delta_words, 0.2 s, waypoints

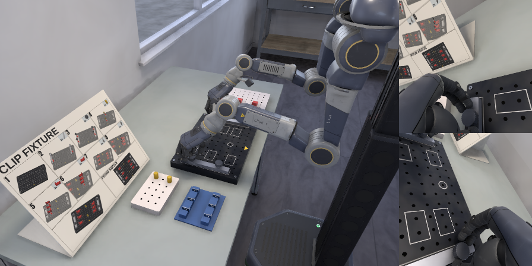R 86 674 1064, 1 100 0, -92 1 -39, 29, tips 15 25 124, 24 69 126, 6 69 125, -10 39 64, -22 39 59. L -21 675 782, 0 100 0, 100 0 7, 28, tips 15 -25 124, 23 -69 125, 7 -69 125, -10 -41 64, -22 -40 58. Base. Camera 709, 1 59 81, 100 -1 0

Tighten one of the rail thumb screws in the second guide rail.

R left 1 tipnear 1 ccw 25 close 1t500500500i500500500m500499500r500501501l500500500 L right 0 tipnear 1 ccw 24 open 1t500500500i501501500m500500500r500500502l500500500 B500500500
